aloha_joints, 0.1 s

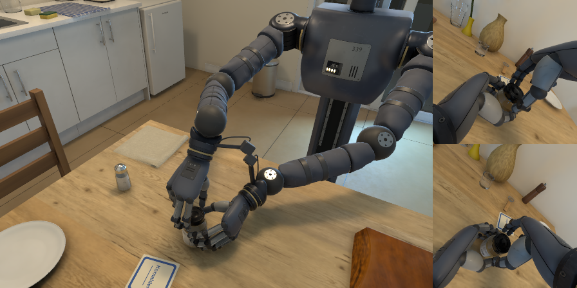R joints 65 19 -50 60 36 -70 27, 741 -169 90, 0 -1 -100, 100 4 0, 62, tips 15 8 125, 24 85 126, 6 85 125, -10 39 64, -22 40 57. L joints 55 -9 -68 41 -27 -25 157, 742 -165 51, 47 -81 -34, -87 -50 0, 51, tips 16 -12 124, 22 -77 125, 5 -79 125, -12 -78 121, -28 -74 109. Torso joints 599. Camera 1125 110 625, -71 -41 -58, -51 86 1
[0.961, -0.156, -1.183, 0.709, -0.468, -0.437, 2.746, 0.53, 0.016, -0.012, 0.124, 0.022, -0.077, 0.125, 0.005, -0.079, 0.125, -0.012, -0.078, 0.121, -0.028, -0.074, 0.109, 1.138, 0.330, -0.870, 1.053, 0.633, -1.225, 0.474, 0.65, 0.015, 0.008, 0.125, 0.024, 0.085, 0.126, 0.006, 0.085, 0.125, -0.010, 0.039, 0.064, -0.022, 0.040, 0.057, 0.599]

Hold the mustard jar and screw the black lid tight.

[0.958, -0.160, -1.181, 0.699, -0.474, -0.431, 2.753, 0.38, 0.016, -0.059, 0.108, 0.020, -0.048, 0.117, 0.005, -0.066, 0.122, -0.011, -0.072, 0.121, -0.028, -0.074, 0.109, 1.145, 0.348, -0.836, 0.992, 0.834, -1.146, 0.112, 0.64, 0.015, 0.009, 0.124, 0.024, 0.085, 0.126, 0.006, 0.085, 0.125, -0.010, 0.039, 0.065, -0.022, 0.040, 0.058, 0.599]
